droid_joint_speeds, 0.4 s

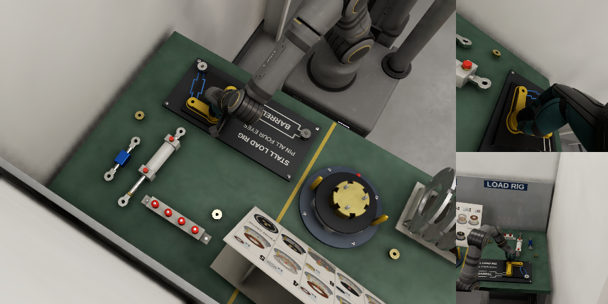R joints 32 16 18 110 -45 69 122, 384 -209 64, 0 0 -100, -43 -90 0, 15, tips 14 20 105, 12 57 105, 5 37 59. Torso joints 522. Base. Camera 789 38 1066, -30 -14 -94, -53 85 4

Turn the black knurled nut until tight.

[0.00, 0.00, 0.00, 0.00, 0.00, 0.00, 0.00, 0.78, -0.033, 0.000, 0.000, 0.031, 0.003, 0.000, 0.000, 0.000, 0.000, 0.000, 0.000, 0.000, 0.000]
